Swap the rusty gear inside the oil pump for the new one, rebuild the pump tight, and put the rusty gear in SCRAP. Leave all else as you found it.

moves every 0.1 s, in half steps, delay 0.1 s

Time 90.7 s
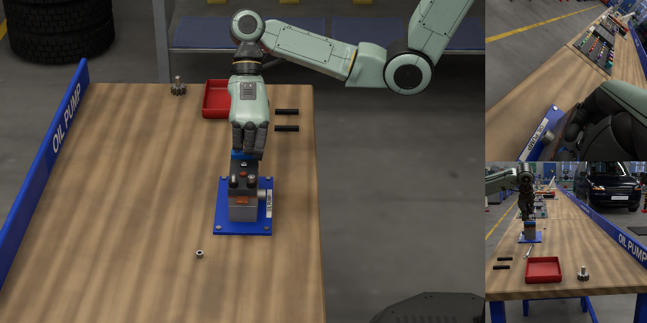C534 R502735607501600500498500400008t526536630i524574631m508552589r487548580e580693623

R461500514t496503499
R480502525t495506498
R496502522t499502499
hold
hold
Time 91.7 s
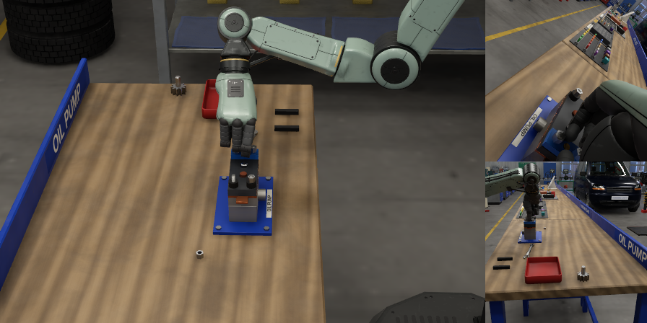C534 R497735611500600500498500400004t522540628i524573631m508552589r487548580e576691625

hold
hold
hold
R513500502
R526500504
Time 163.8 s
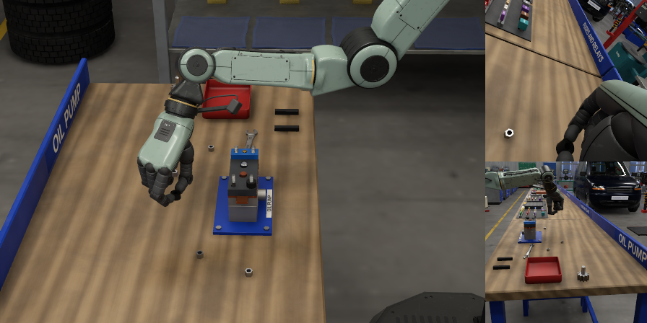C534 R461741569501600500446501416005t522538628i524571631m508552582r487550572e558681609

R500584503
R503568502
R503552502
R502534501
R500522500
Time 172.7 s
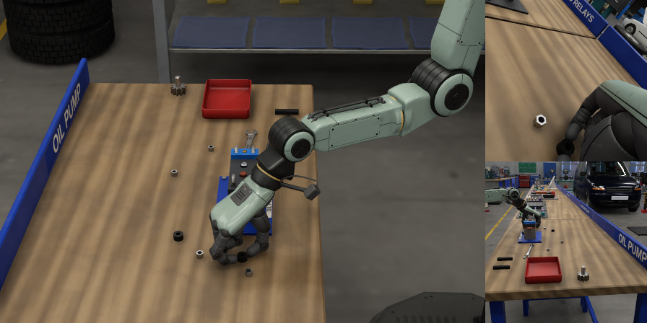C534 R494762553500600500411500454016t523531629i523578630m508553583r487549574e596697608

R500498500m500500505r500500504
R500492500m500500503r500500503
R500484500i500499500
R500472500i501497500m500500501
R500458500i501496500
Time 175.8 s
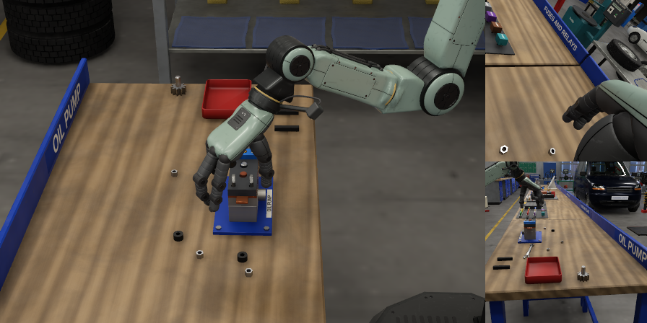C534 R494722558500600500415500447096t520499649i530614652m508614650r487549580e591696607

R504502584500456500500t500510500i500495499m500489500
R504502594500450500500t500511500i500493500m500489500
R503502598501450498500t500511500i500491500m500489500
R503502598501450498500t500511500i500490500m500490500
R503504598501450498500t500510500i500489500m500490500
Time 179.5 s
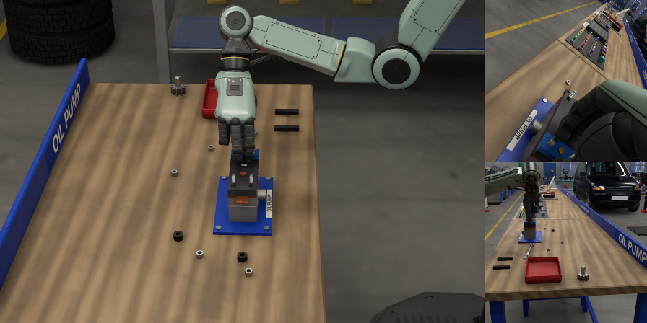C534 R496733609500600500495500400020t520537649i531576650m508576650r487549576e576691625

R500478500r500500497
R500476500r500501497
R500474500t500507498r500501497
R491470509500502500500
R478468524498506499500r500501497
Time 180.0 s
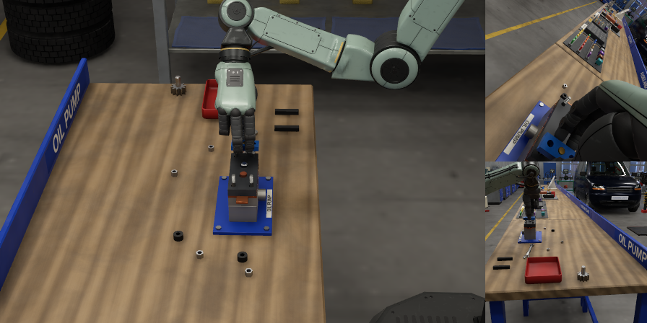C534 R496727609500600500495500400020t520537648i531576650m508576650r487550571e574690626

R462474542498512499500
R447490560500518500500
R439502572500520500500r500501498
R436504575500522500500
R440514570502520501500
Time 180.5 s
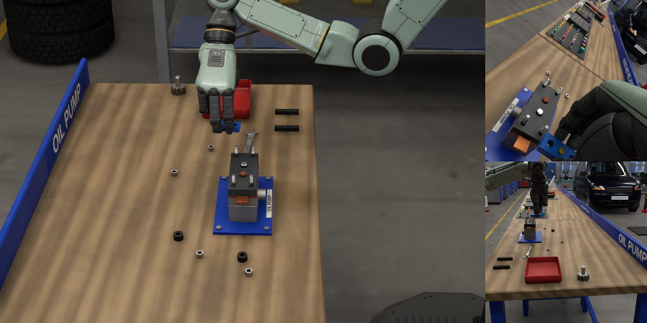C534 R483723624501600499481499402020t520537648i531576650m508576650r487551568e563683634

R447534563502518501500
R464558543502512501500
R484582518
R496594502
R501592498
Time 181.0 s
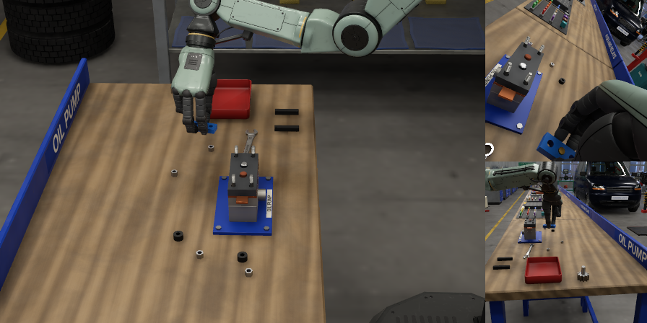C534 R473738636501600499470500405020t520537648i531576650m508576649r487551567e558679638

R501578498
R501560498
R501542498
R501528498
R501516498
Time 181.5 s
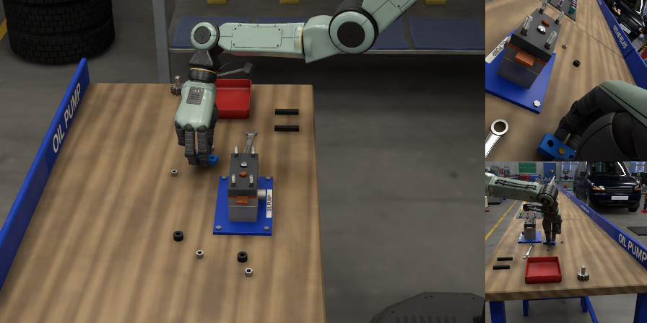C534 R473756636501600500470500405020t520537648i531576650m508576649r487551567e556677639

hold
R502504501
hold
hold
Rt500503499i499498499m500498499
Rt500499500i500499500m500499500
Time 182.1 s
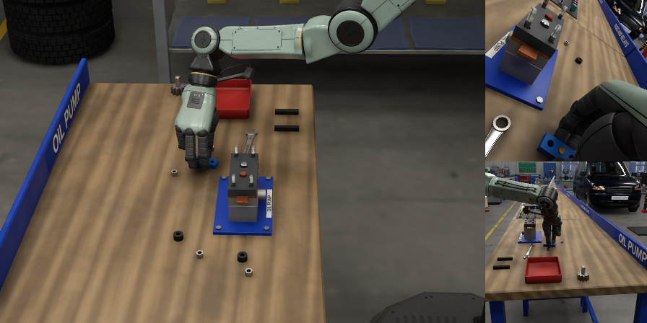C534 R473757636500600500470500405020t520537648i531576650m508576650r487551567e556677639

Ri500501500m500501500
Rt500499500
Rt500499500i500502500m500501500
Rt500498500i500502500m500501500
Rt500497500i500503500m500503500
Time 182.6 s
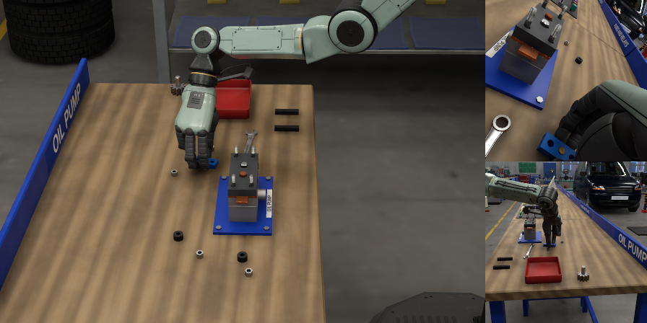C534 R473757636500600500470500405023t520536648i531577650m508577650r487551567e556677639

Rt500496500i500503500
R501498498i500503501
R501492498t500497501i500503501
R500482500t500499501i500501500r500499502
R500472500500502500500i500499499r500499506
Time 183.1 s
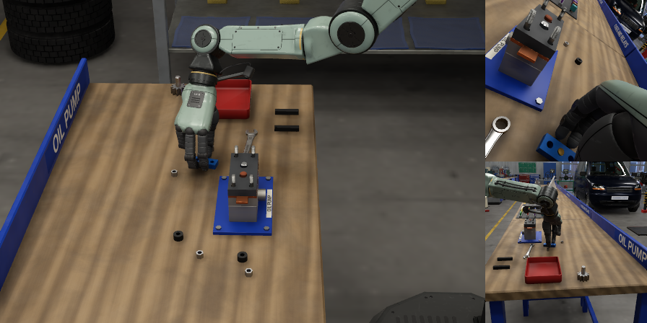C534 R473755636500600500470500405030t520532649i531581650m509580650r487551567e556678639

R500476500i500499500r500499508
R500490500r500499507
R500498500r500499506
Rr500499504
Rr500499503
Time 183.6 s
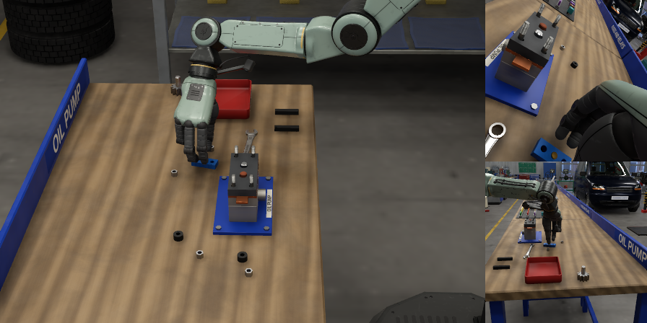C534 R473752636500600500469500405029t520532649i531580650m509580650r487549578e557678638

R500492500t500497500i500503500m500503500
R500478500t500494500i500507500m500507500
R501462498t500491500i500510500m500510500
R500444500t500489500i500511500m500511500
R500426500t500489500i500510500m500511500
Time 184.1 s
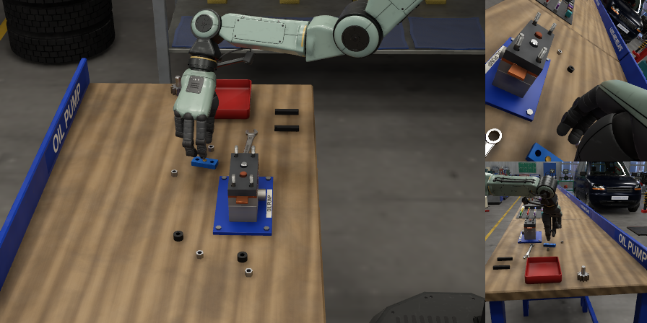C534 R473744636500600500469500405049t520523649i531591650m509591650r487548580e559680638

R500412500t500490500i500509500m500509500
R505414494500506500500
R511424481500518500500
R520448465498532499500
R528478451498546499500
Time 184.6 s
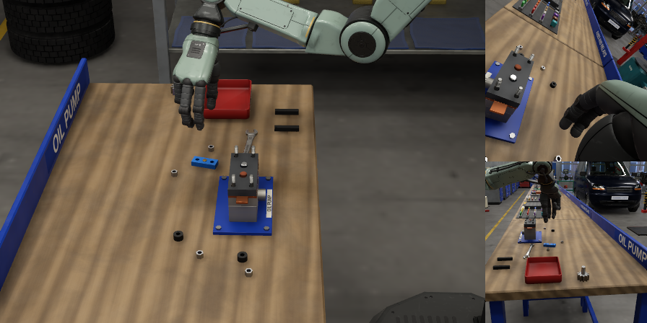C534 R476723632499600500456500410067t520513649i531599650m509599650r487548580e564684635

R533500440498554499500
R537504435498558499500
R537504435500560500500
R537504435500562500500
R537504438500560500500
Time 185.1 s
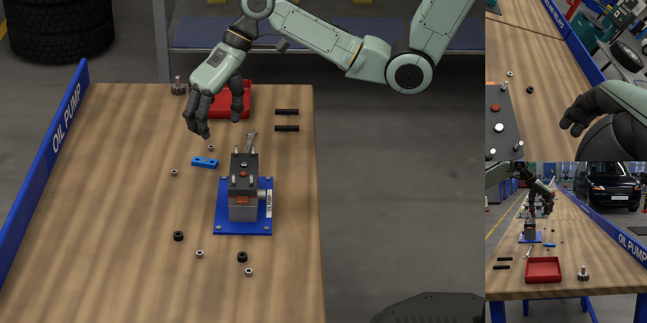C534 R486723615500600500415500447067t520513649i531599650m509599650r487548580e588696622

R535502441500556500500
R534502443499554502500
R530504448499550502500
R526502454500544500500
R519502464498534499500
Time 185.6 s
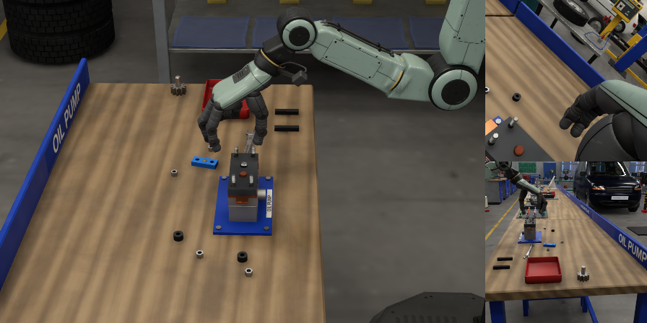C534 R494723600500600500400500494067t520513649i531599650m509599650r487548580e603699616

R513502475498522499500
R508502489500510500500
hold
hold
R499502502
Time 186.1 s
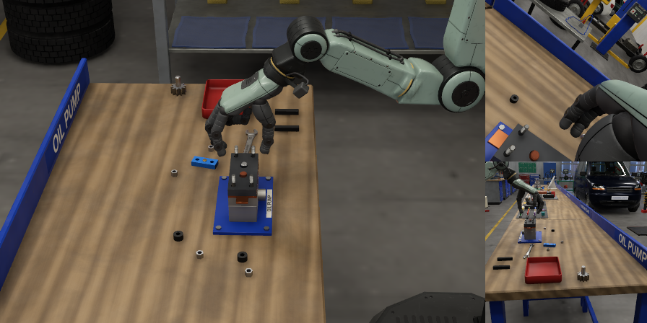C534 R496724597499600500400499505067t520513649i531599650m509599650r487548580e605699615

R498514499
R498528499
R500544500
R502550501
R502542501500500500500
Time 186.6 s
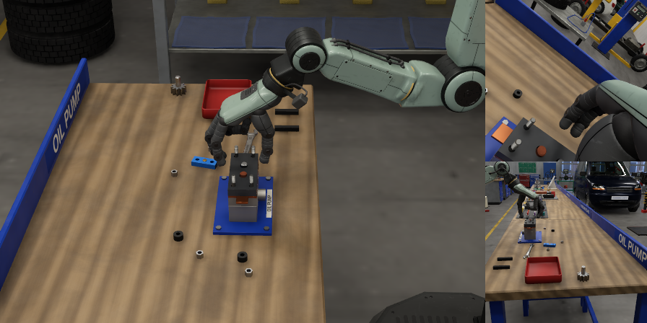C534 R496733597500600500400500505067t520513649i531599650m509599650r487548580e607700616

R500530500
R500522500
R500516500
hold
hold
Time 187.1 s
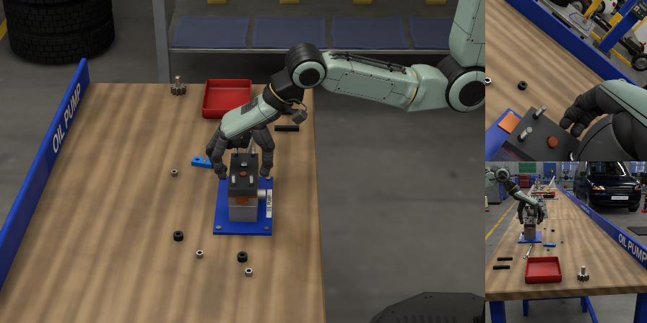C534 R496738597500600500400500505067t520513649i531599650m509599650r487548580e609700616

hold
Rt500505500i500497500m500497500
Rt500506500i500495500m500495500
Rt500506500
Rt500504500i500495500m500495500
Rt500499500i500495500m500495500
